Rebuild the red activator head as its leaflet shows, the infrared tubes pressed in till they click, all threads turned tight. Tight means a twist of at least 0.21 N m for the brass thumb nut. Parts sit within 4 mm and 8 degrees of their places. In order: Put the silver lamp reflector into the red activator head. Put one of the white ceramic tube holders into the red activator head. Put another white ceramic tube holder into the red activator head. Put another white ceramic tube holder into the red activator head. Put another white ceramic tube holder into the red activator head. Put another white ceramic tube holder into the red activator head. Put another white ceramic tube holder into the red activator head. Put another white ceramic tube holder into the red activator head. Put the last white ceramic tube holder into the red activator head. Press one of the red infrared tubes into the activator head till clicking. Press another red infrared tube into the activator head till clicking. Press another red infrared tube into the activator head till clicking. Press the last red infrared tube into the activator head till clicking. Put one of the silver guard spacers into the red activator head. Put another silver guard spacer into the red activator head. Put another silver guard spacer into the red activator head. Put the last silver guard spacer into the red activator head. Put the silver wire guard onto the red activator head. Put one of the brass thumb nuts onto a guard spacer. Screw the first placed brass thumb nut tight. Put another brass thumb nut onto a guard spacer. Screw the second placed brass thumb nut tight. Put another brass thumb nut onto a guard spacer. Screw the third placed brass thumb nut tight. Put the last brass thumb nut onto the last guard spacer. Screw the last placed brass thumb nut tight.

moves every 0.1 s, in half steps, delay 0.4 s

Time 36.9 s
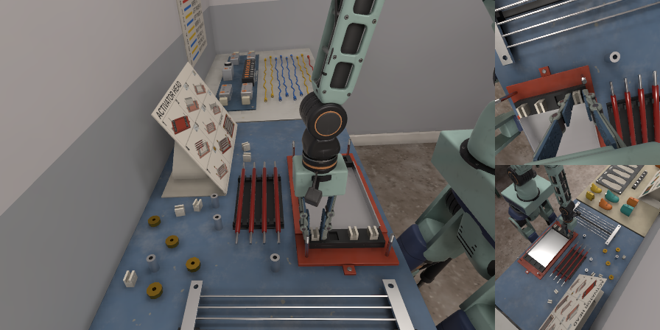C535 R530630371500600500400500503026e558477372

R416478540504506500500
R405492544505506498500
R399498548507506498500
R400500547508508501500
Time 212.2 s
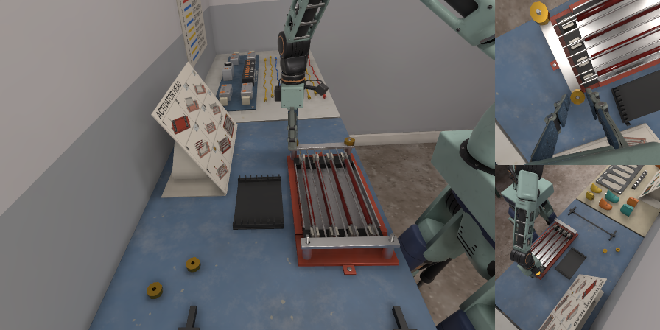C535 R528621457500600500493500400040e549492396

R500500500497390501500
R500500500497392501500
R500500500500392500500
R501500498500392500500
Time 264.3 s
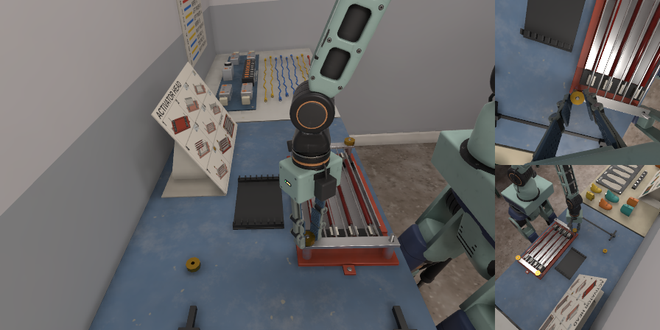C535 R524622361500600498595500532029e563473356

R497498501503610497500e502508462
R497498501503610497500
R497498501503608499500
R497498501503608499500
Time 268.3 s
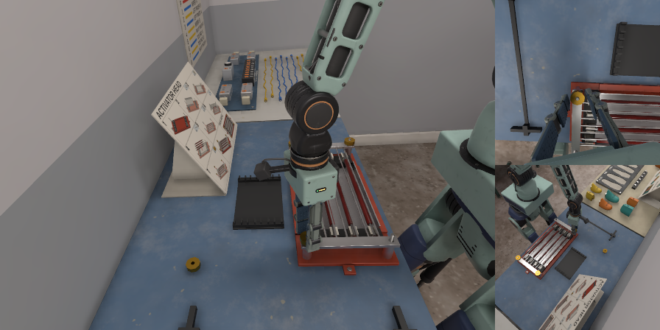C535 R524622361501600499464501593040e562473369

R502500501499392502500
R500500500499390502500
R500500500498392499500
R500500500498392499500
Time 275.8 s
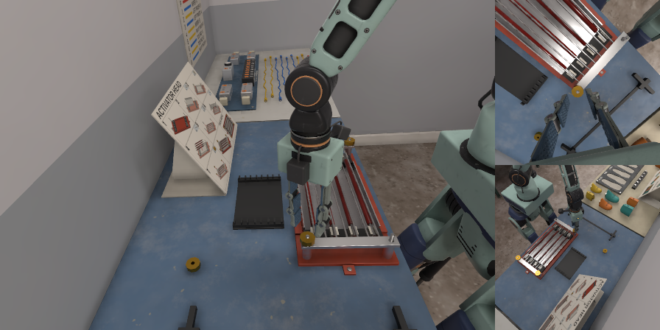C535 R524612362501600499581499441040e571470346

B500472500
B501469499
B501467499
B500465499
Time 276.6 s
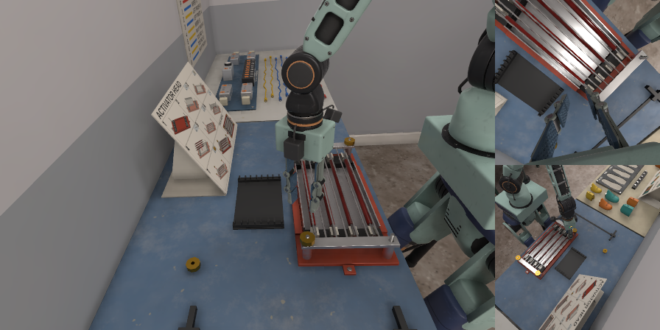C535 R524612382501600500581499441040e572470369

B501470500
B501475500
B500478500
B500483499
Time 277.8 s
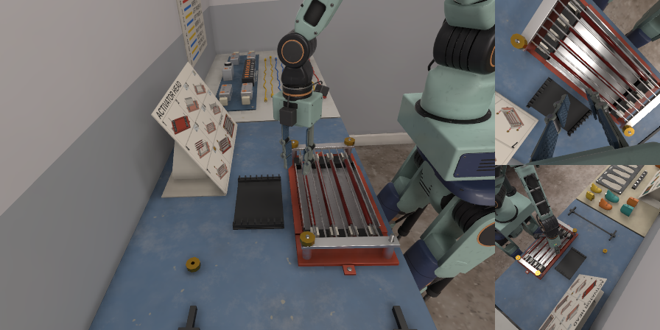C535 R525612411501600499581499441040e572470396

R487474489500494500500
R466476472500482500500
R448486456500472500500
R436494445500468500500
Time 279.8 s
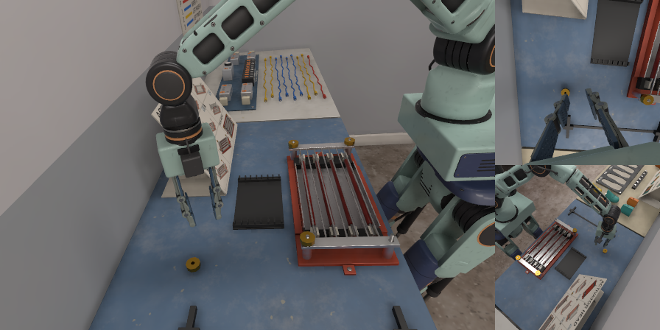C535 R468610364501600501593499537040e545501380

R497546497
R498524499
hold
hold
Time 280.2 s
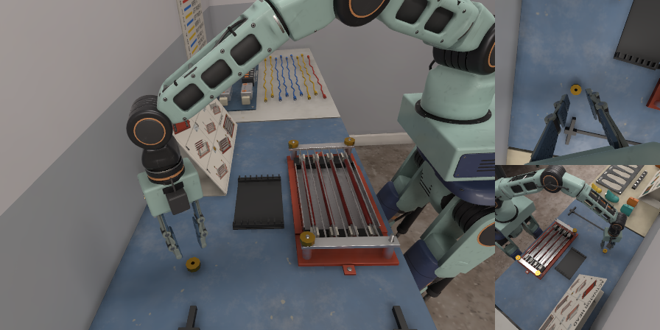C535 R462625359501600501588499548040e538516378

hold
hold
R497514501
R497530503
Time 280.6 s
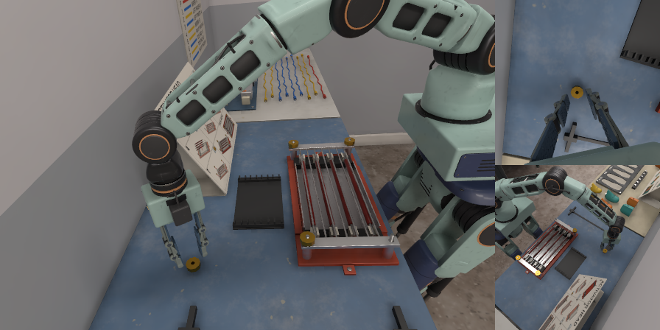C535 R462628359500600500588500547040e537517378

R497538503
R499534502
R502520501
hold
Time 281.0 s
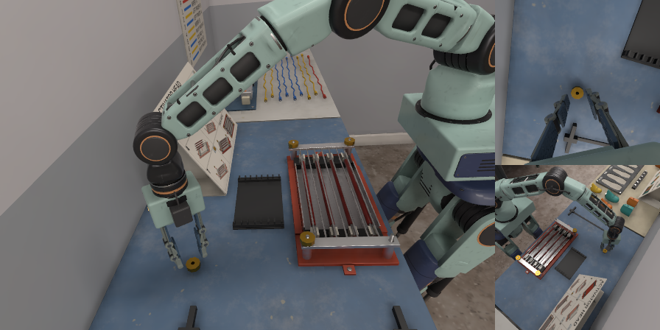C535 R461631359500600500588500547040e537519378

hold
R498500499500500500480
R500500500
R500500500
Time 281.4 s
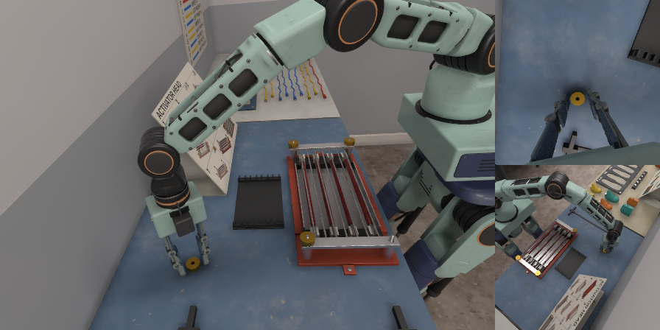C535 R462636360500600500588500547040e536522378

hold
hold
hold
hold
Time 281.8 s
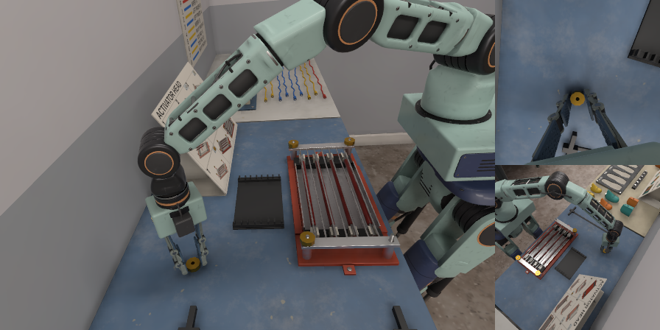C535 R461636359500600500588500547029e536522378

hold
R500482500
R502460501
R506436500500498500500
R515420499501494498500
R536412501501488498500
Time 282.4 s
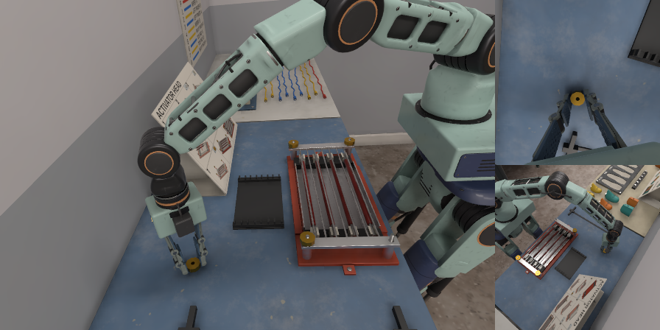C535 R461636359500600500588500547029e536521378

R561424502501484498500
R585450501501478498500
R601476501501472498500
R609492502501468498500
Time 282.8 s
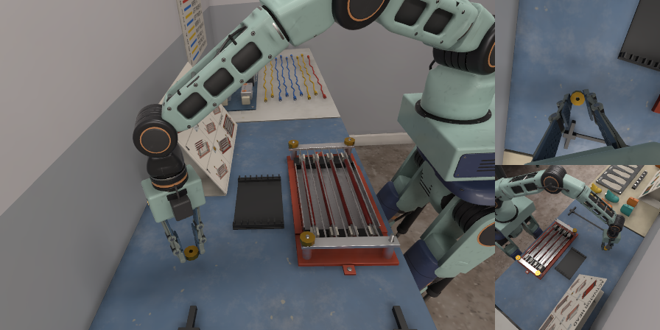C535 R464621359500600500586500550029e541508379

R611498502501468498500
R607500501501470498500
R608500499501470498500
R609500502501470498500
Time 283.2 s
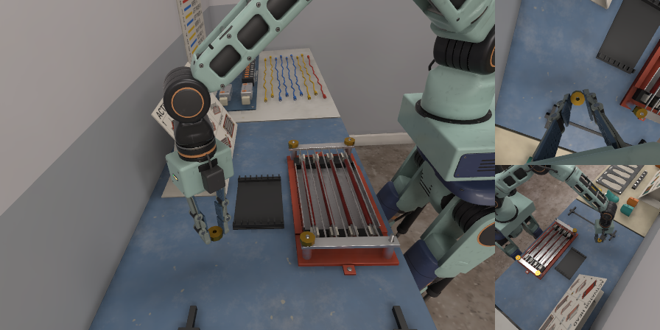C535 R483612360499600500576501565029e554490380

R609500502501470498500
R609500502501470498500
R609498502501470498500
R609498502501470498500
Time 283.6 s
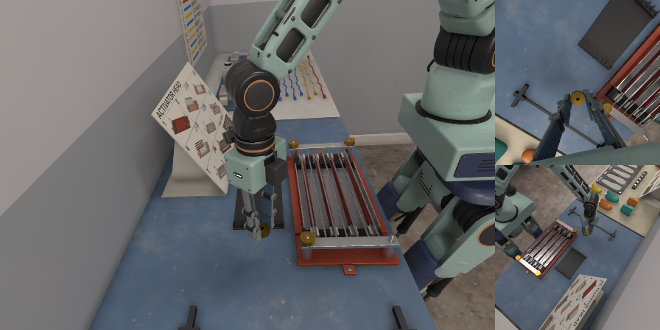C535 R504612360499600500561501579029e563481382

R606500503501470496500
R606500503501470496500
R606500503501470498500
R601500501500470500500
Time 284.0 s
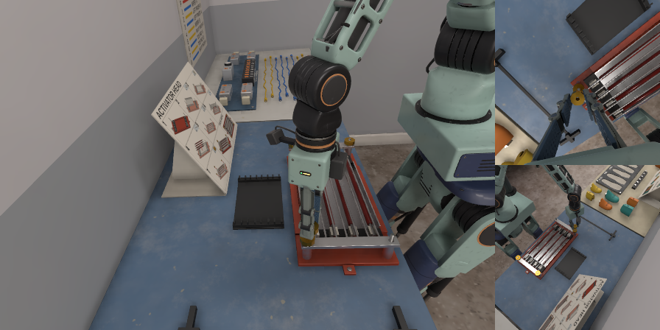C535 R531612360499600500539501592029e578470386

R590504501501474498500
R568508501501482498500
R540512501501488498500
R517508500
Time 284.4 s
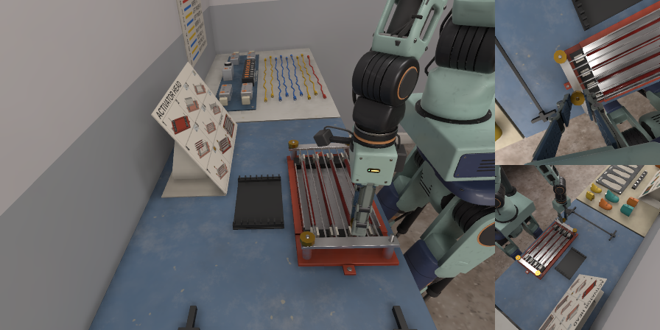C535 R551612360500600500519500598029e586466389

hold
hold
R497508497498502499500
R496516494497502497500
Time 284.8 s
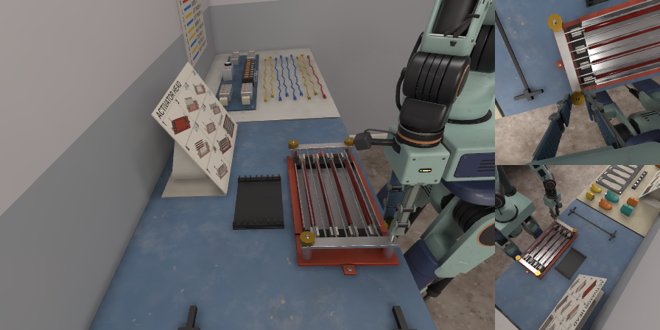C535 R567614360500600501503499600029e592465389

R497520497
R498518499
R500512500
hold
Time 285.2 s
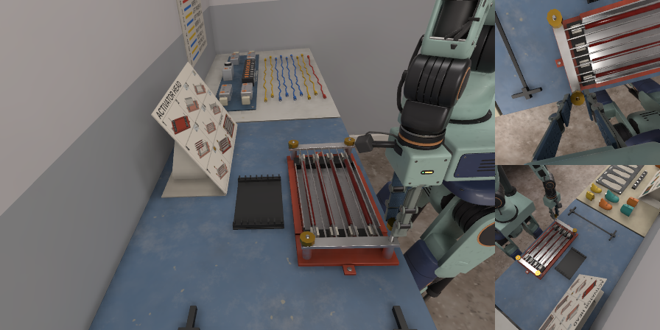C535 R567615360501600500504500600029e589466388

hold
hold
R500506500
R500512500
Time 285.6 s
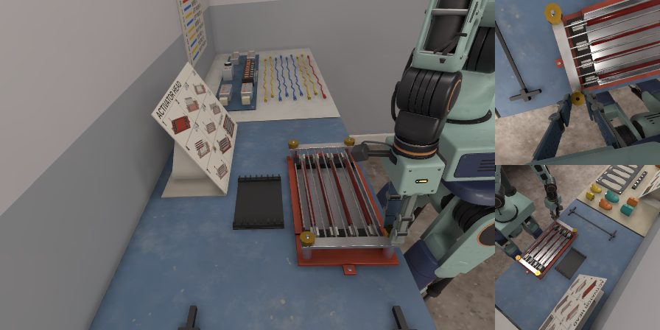C535 R566618359502600499504501600029e587467386

R501514498
R500514500500508500500
R500508500502544501500
R500504500500582500500
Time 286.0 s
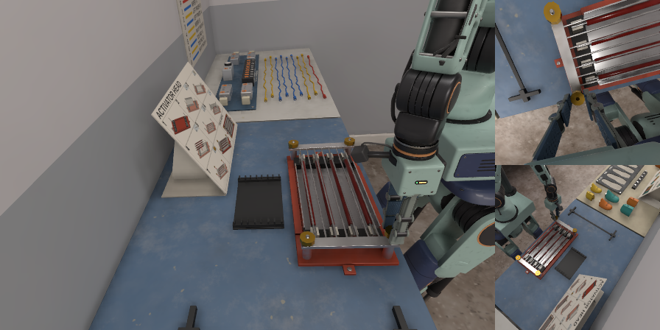C535 R566620359502600499504501600029e586468384

R500504500502600501500
R500504500502604501500
R499504497502604501500
R499504497502606501500
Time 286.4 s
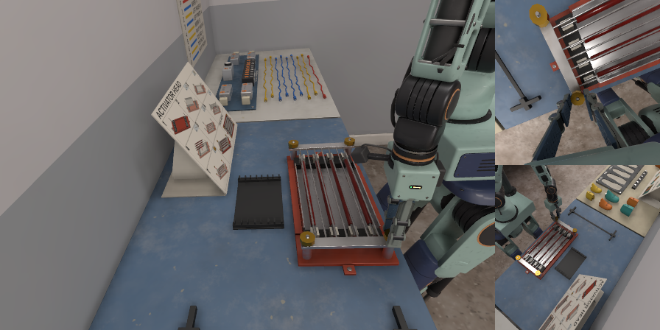C535 R566621359501600499526500596029e586469382

R499504497502606501500
R499504497502606501500
R497504497502604501500
R497504497502606501500
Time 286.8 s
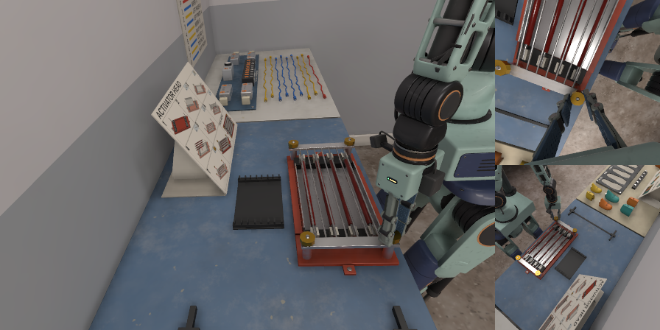C535 R566621360501600499591500542029e592469378

R497504497502606501500
R494504498502608501500
R494502498502604501500
R494502498502598501500
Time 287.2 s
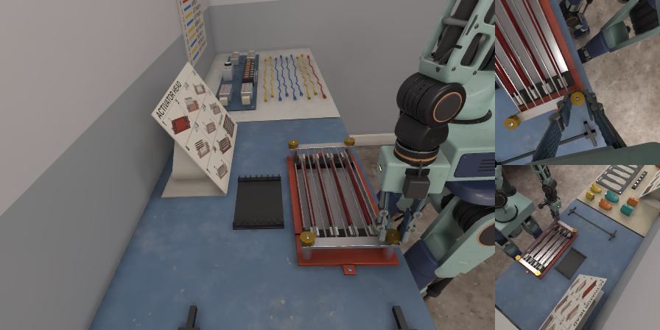C535 R567621360500600500594499465029e597470373

R494502498502562501500e525514473
R494502498501522503500
hold
hold
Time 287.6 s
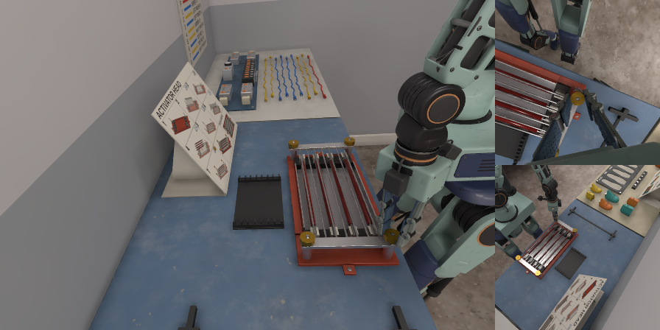C535 R567621359501600500550499414029e602472369

R494502500501500503511
hold
R498502499500500500500
hold
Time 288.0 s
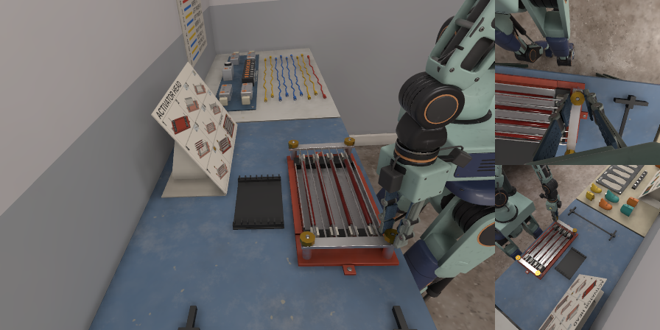C535 R567621359501600500534500406029e605473366

R500500500500494500500
R502500501500454500500
R502500501500412500500
R500500500498394499500
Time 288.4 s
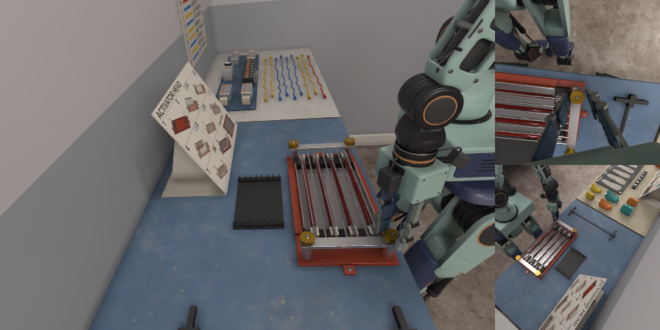C535 R566622359501600500534500406040e605473366

R500500500498392499500
R500500500498390499500
R500500500498390499500
R498500499498390499500
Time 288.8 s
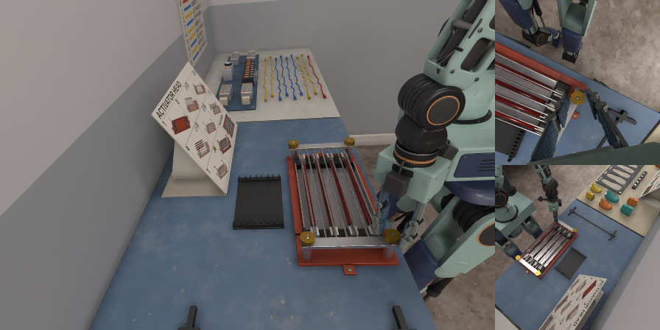C535 R566622359501600500578500437040e601472369

R500500500498392499500
R500500500498392499500
R500500500498390499500
R500500500498392499500
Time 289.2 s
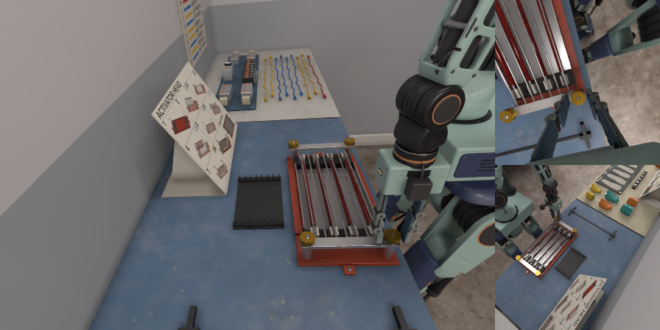C535 R566622359501600500600499506040e596470373

R500500500498390499500
R500500500498392499500
R500500500498392499500
R500500500498392499500
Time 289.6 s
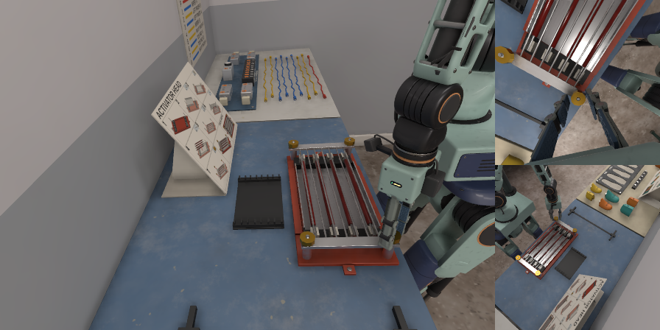C535 R566622359501600499563500578040e590469378

R500500500498390499500
R500500500498390499500
R500500500498392499500
R500500500498394499500
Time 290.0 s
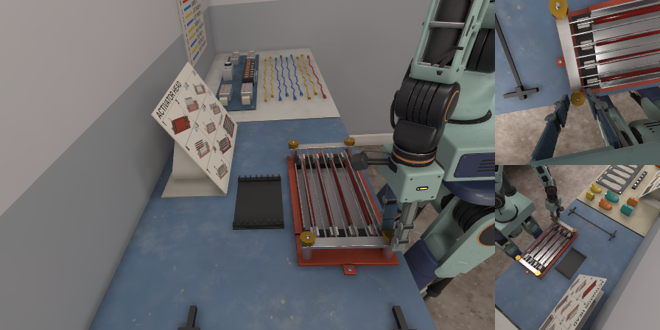C535 R566622359501600499476501597040e584469383

R502500501498392499500
R502500501498390499500
R500500500498390499500
R498500499497390501500
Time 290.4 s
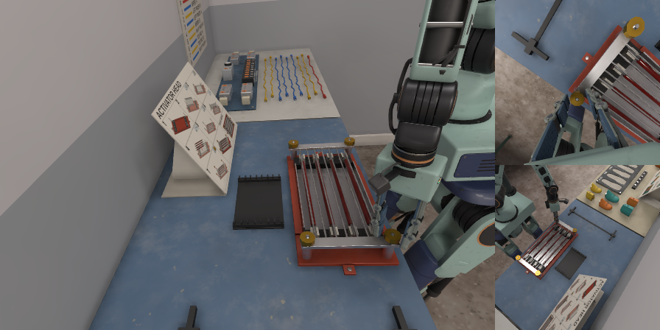C535 R566622359502600500418502557040e580469386

R499500502497390501500
R501500503498390499500
R500500500500390500500
R500500500500392500500
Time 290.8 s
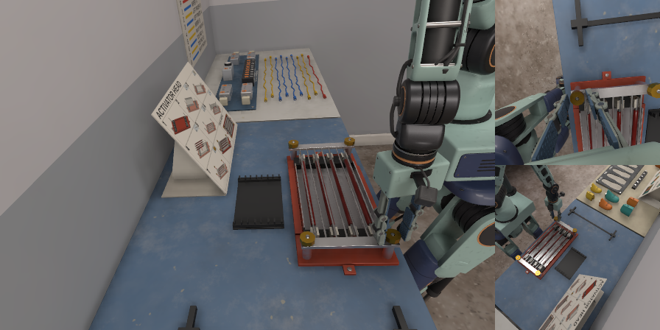C535 R566622359501600500406501467040e574470392

R501500498498392499500
R500500500498394499500
R500500500498390499500
R500502500498392499500
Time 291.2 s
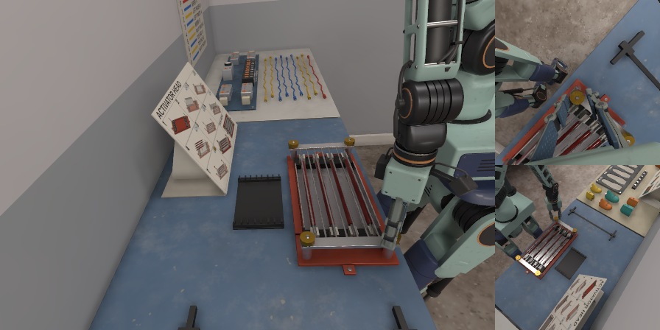C535 R566622359501600501462501408040e569472396

R500502500498392499500
R500500500498390499500
R500500500498398499500
R500500500498438499500
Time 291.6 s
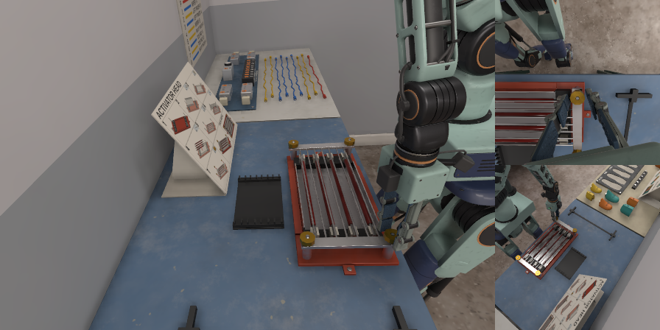C535 R566622359500600501541500409040e562475402

R500500500500480500500
hold
R500500500500500500480
hold
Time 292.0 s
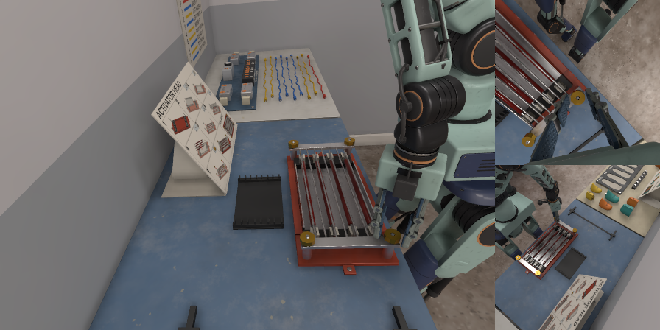C535 R566622359500600500589500454040e557478407

hold
hold
hold
hold
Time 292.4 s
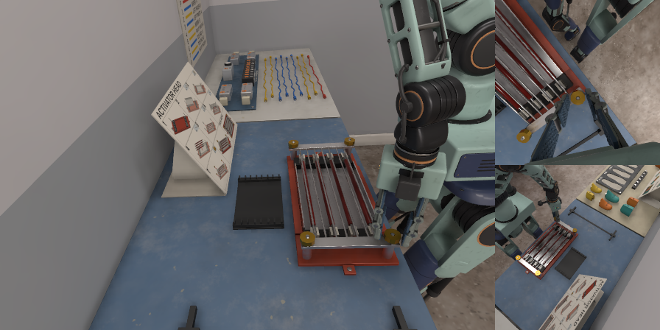C535 R566622359500600500591500457034e556479407

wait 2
R499500502500546500500
R499500502502594501500
R499500502502610501500
R499500502502610501500
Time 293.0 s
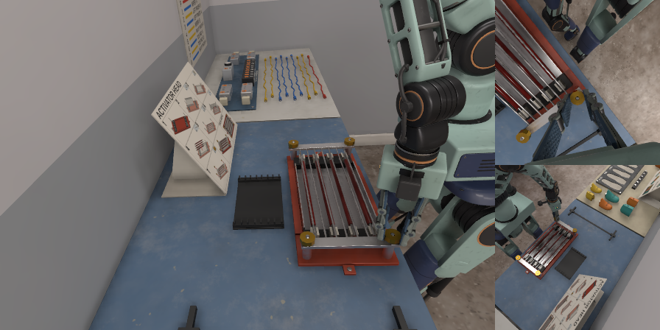C535 R566622359501600500591499458029e556479408

R499500502504610500500
R499500502504610500500
R500500500504608501500
R500500500504608501500
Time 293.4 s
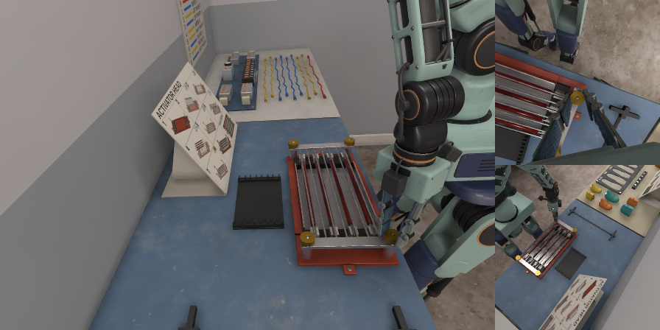C535 R566622359501600499546499411029e561476404

R500500500504610500500
R500500500504610500500
R498500499504608500500
R498500499504610500500
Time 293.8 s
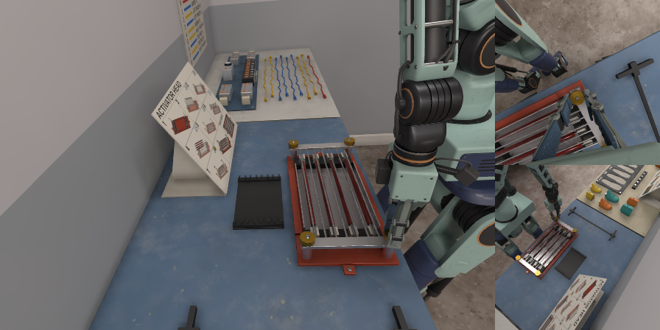C535 R566622359501600499456500410029e569472397

R498500499503610499500
R498500499503610499500
R498498499503608499500
R498498499503608499500
